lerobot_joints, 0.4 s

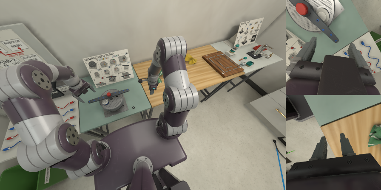R joints 9 17 34 106 0 23 90, 383 -242 1020, -1 0 -100, 98 -17 -1, 37. L joints 4 15 26 93 1 45 -148, 451 216 1115, 0 -1 -100, -60 80 -1, 90. Torso joints 832. Base. Camera 5 -24 1691, 47 -18 -86, -36 -93 0
{"right_j1.pos": 9.4, "right_j2.pos": 16.9, "right_j3.pos": 33.9, "right_j4.pos": 106.4, "right_j5.pos": 0.3, "right_j6.pos": 23.2, "right_j7.pos": 90.3, "right_grip.pos": 40, "left_j1.pos": 4.2, "left_j2.pos": 15.2, "left_j3.pos": 26.2, "left_j4.pos": 93.1, "left_j5.pos": 0.7, "left_j6.pos": 45.4, "left_j7.pos": -147.7, "left_grip.pos": 96, "t1.pos": 831.6, "forward.pos": 0.0, "left.pos": 0.0, "turn_left.pos": 0.0}

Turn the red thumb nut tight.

{"right_j1.pos": 9.4, "right_j2.pos": 16.9, "right_j3.pos": 33.9, "right_j4.pos": 106.5, "right_j5.pos": 0.2, "right_j6.pos": 23.2, "right_j7.pos": 90.4, "right_grip.pos": 40, "left_j1.pos": 5.0, "left_j2.pos": 14.9, "left_j3.pos": 26.0, "left_j4.pos": 93.1, "left_j5.pos": 0.2, "left_j6.pos": 46.0, "left_j7.pos": -148.1, "left_grip.pos": 96, "t1.pos": 831.6, "forward.pos": -0.1, "left.pos": 0.0, "turn_left.pos": 0.0}
